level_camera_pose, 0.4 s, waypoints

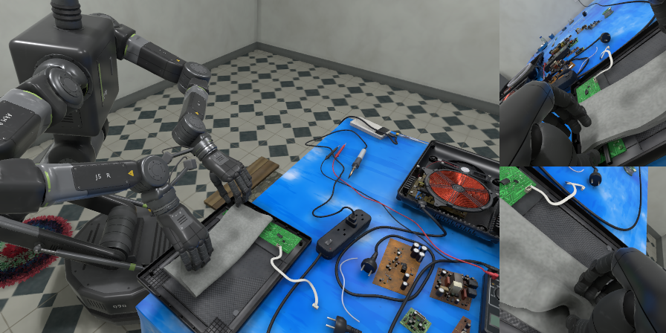R -127 629 456, -1 100 1, 77 2 -63, 26, tips 15 26 124, 21 67 125, 4 67 125, -13 68 122, -27 69 109. L -46 616 616, 27 94 -21, -73 34 59, 28, tips 15 -25 124, 21 -68 125, 4 -68 125, -12 -69 122, -28 -70 109. Camera 667, 0 63 78, 100 0 0
R468657364499600501577502437026t500500500i500500500m500500500r500500500l500500500 L489654404527594479427534559028t500500500i500500500m500500500r500500500l500500500

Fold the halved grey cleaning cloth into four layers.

R473641364491599506584511447026 L477633431524596484420529552028m500499500l500500501
